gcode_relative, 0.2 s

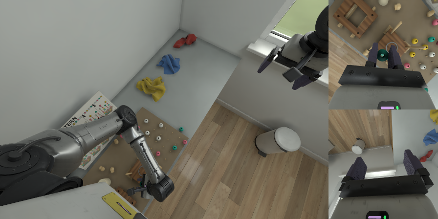R 611 -110 1448, 0 0 -100, 0 100 0, 94. L 76 81 1014, -35 51 -78, 85 53 -3, 27. Base. Camera 207 32 1790, 31 21 -93, 56 -83 0

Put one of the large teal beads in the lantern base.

T2 G91 G1 X-13.8 Y-4.4 Z2.2 A1.1 B0.9 C-1.8 S21.0
